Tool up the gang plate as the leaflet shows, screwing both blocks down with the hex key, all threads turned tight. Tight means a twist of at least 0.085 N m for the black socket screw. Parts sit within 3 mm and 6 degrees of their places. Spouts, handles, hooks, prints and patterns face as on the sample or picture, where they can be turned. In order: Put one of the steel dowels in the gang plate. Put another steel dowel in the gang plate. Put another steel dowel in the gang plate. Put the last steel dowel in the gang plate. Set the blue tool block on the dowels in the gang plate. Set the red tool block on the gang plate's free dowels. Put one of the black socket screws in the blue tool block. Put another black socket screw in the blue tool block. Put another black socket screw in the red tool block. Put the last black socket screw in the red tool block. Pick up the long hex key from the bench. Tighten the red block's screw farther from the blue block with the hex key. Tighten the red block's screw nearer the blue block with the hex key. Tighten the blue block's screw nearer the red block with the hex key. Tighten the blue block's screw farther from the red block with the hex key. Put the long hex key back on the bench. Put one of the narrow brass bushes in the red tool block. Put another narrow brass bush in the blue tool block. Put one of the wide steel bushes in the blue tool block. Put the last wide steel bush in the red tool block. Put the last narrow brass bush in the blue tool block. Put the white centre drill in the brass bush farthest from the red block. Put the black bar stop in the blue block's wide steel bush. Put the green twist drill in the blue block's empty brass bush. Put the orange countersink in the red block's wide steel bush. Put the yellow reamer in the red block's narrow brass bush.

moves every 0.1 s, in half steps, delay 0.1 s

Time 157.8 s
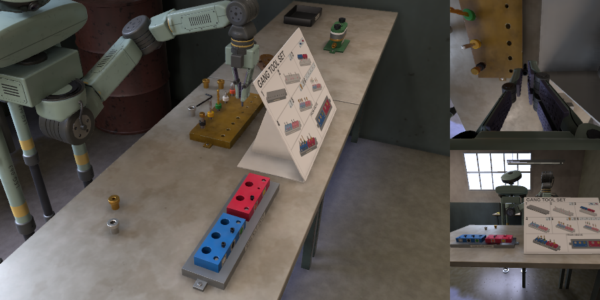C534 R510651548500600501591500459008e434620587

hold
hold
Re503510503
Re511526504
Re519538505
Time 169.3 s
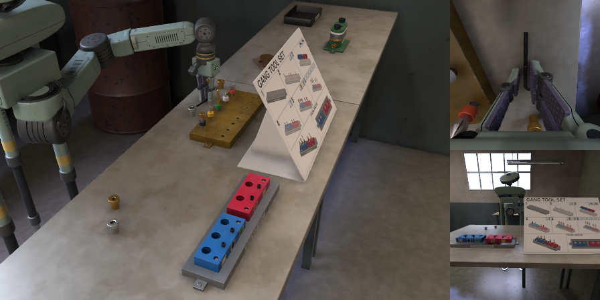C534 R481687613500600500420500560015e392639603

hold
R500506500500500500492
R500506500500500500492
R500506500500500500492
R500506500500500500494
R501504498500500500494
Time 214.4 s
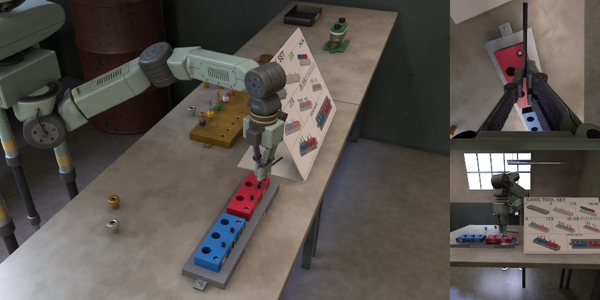C534 R520667473500600499575499433004e454622534

R500504500
R500500500500492500500
R500500500500456500500
R498500499500426500500
R498504499500442500500
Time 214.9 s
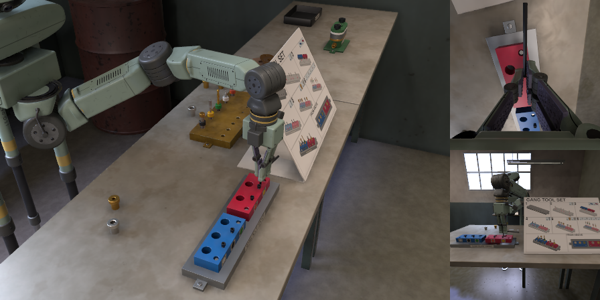C534 R520667473500600499586500450004e454622534

R498506499
R500508500
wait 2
R500504500
R500500500499504502500
R502500501500528500500
R502498501500552500500
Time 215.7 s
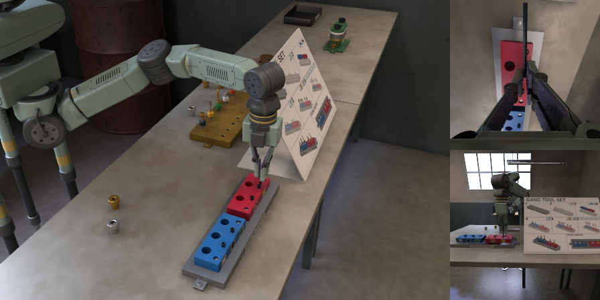C534 R519667473500600499594500466004e454621534

R502498501500564500500
R503500499500560500500
R501506498500538500500
R500508500
hold
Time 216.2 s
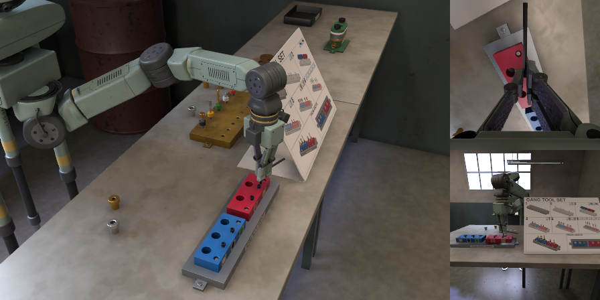C534 R520667473500600499569499427004e455623534

R500506500502500501500
hold
hold
R500504500
R499500502500494500500
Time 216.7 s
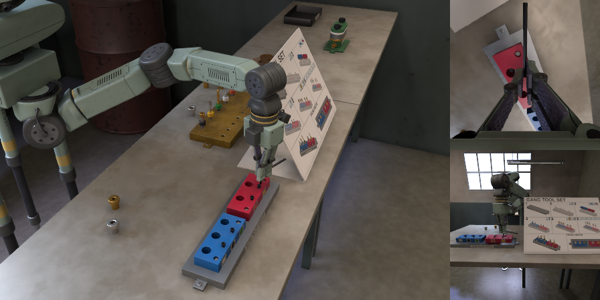C534 R520667473500600500567500426004e455623534

R499500502500466500500
R499500502500438500500
R498500499500424500500
R498500499500426500500
R498502499500454500500
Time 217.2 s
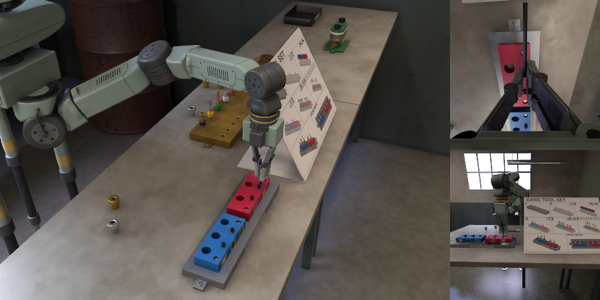C534 R520667473500600500592500462004e454621534

R498506499500482500500
hold
hold
R501504498
R501500498499506502500
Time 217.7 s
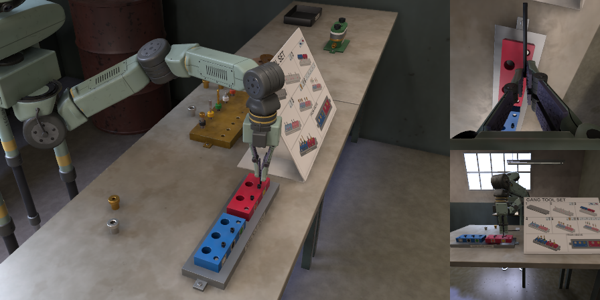C534 R519667473501600500597499476004e453620534

R503500499499538502500
R503500499500572500500
R502500501500588500500
R502500501500588500500
R502504501500554500500
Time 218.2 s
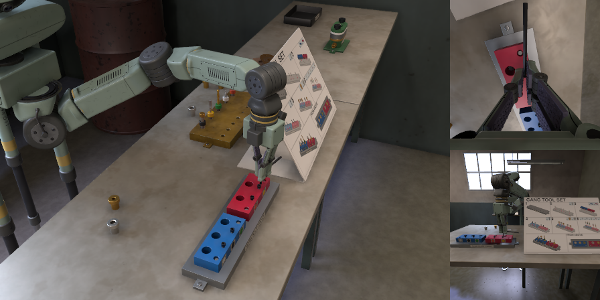C534 R520667473500600499573500431004e454622534

R500506500501520498500
R500506500
hold
hold
R502504501
R500500500500494500500
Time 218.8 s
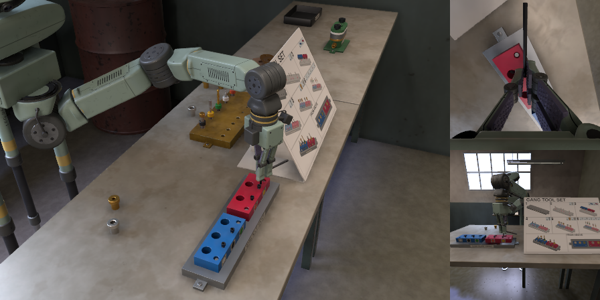C534 R520667473500600499560499420004e455623534

R500500500500470500500
R500500500500444500500
R500500500500432500500
R498500499500432500500
R497500501499430502500
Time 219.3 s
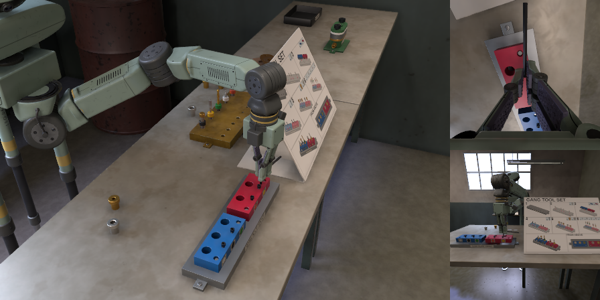C534 R520667473500600500583499444004e454621534

R497500501499436502500
R498502499500458500500
R499506497
hold
hold
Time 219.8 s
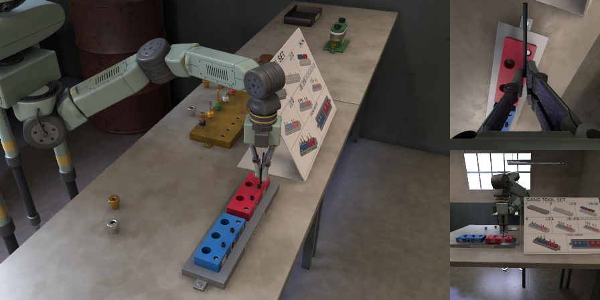C534 R519667473501600500599499485004e453619534

R501504498
R500500500499506502500
R501500498499532502500
R503500499500562500500
R503500499500578500500
R502500501500578500500
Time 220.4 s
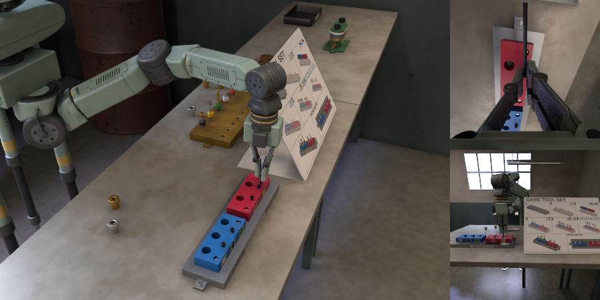C534 R520667473500600500590500456004e454621533

R502500501500576500500
R502500501500572500500
R502504501501546498500
R500506500501518498500
R500506500
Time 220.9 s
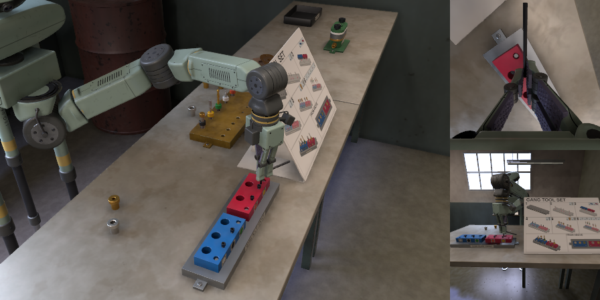C534 R520668473500600500554500416004e455623533

hold
hold
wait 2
R498502499
hold
R500502500
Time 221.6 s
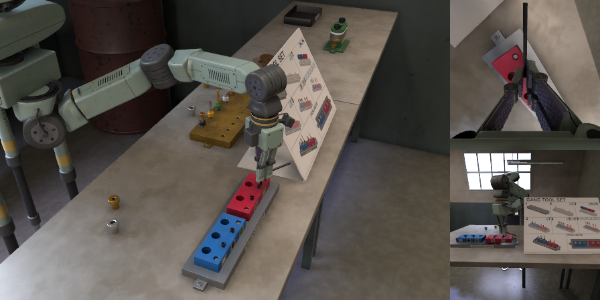C534 R520669473500600500553500415004e455623534

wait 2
R500492500
R500484500
R500486500
hold
R500500500
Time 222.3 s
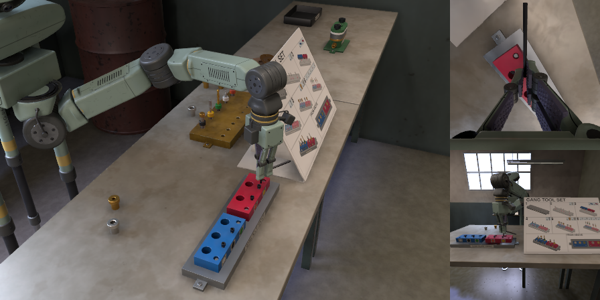C534 R520667473500600500553500415004e455623533

hold
R496498499
R485492488500492500500
R474488478499484502500
R469486474499476502500
R471488474500468500500
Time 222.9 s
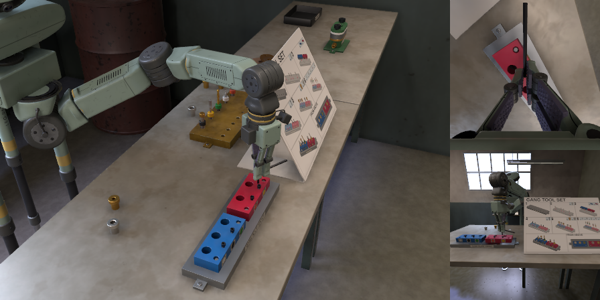C534 R516665470500600500559500419004e454621533

R470490476500466500500
R470494476500466500500
R472506477499474502500
R476518478499482502500
R485516488500490500500
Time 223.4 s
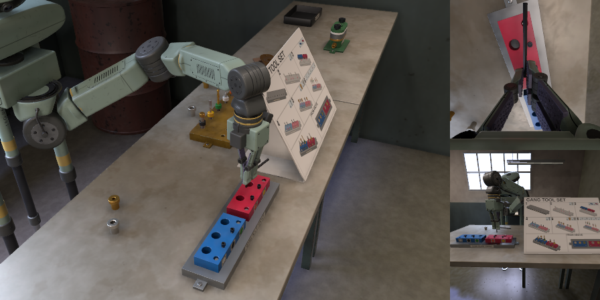C534 R509664464500600500579500438004e453618533

hold
hold
hold
R514496509500498500500
R528492521500494500500
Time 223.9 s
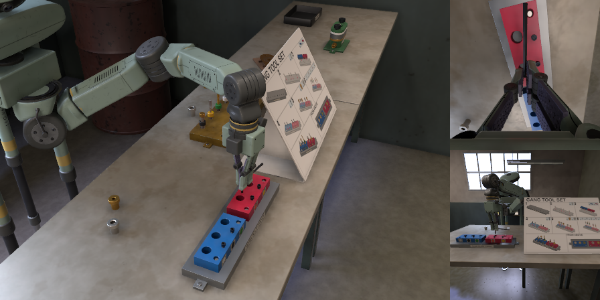C534 R508666463500600500581500441004e453618533

R541492534500488500500
R546496538500484500500
R539506532500486500500
R527516521
R511514510
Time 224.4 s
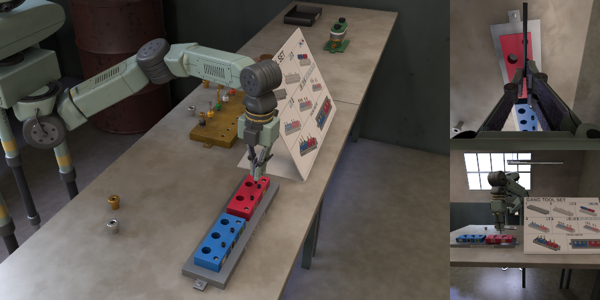C534 R518665471499600500587501450004e454620532

hold
hold
hold
R501504498
R501508498
